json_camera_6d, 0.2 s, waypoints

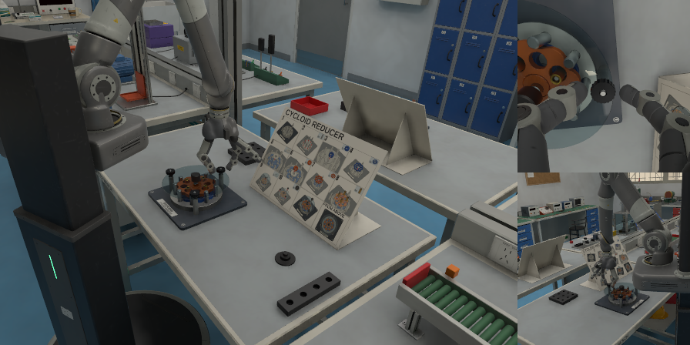R -125 -22 1323, -2 87 48, 90 -20 40, 37, tips 0 -31 176, 30 125 157, 0 29 179, -30 124 157. Base. Camera 722, 2 -87 -48
{"arm": {"position": [-0.125, -0.022, 1.323], "rotation": [-0.443, -0.442, 0.780, 0.896, -0.198, 0.397], "gripper": 0.037, "thumb": [0.000, -0.031, 0.176], "index": [0.030, 0.125, 0.157], "middle": [0.000, 0.029, 0.179], "ring": [-0.030, 0.124, 0.157]}, "base": [0.000, 0.000, 0.000]}

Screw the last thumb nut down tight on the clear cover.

{"arm": {"position": [-0.125, -0.022, 1.323], "rotation": [-0.701, -0.358, 0.616, 0.712, -0.326, 0.621], "gripper": 0.027, "thumb": [0.000, -0.026, 0.176], "index": [0.030, 0.125, 0.157], "middle": [0.000, 0.023, 0.179], "ring": [-0.030, 0.124, 0.157]}, "base": [0.000, 0.000, 0.000]}
